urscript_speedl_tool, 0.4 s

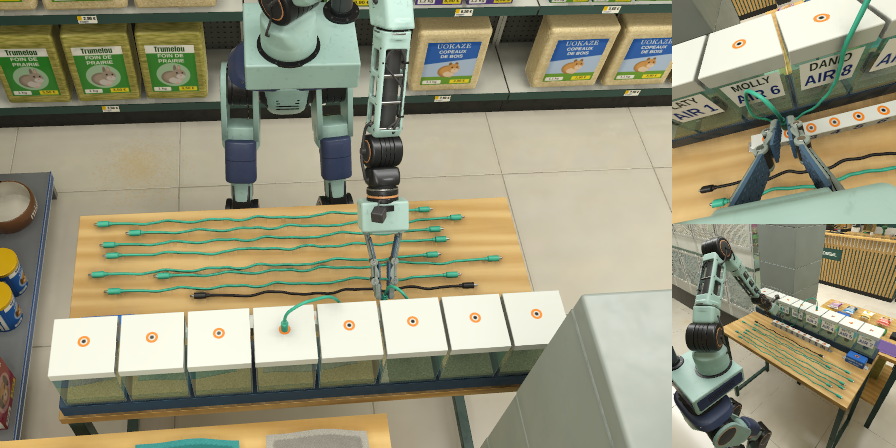R 180 1366 779, 7 70 -71, -100 0 -10, 12. Camera 2280, 5 82 56, 100 -6 0

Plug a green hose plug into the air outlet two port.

speedl(in_tool([-0.053, -0.002, 0.055, 0.00, 0.00, 0.00]), a=5)
rq_move(255)
